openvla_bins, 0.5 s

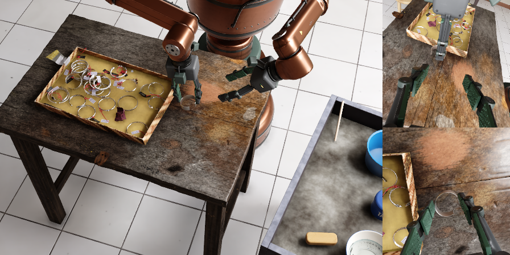R -11 -103 1761, 11 57 82, 97 11 -20, 53. L 120 -131 1697, -69 20 69, 31 -78 54, 76. Camera 1459, 0 -59 -80

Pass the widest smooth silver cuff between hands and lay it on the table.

147 121 132 129 138 138 89 128 128 128 128 128 128 141
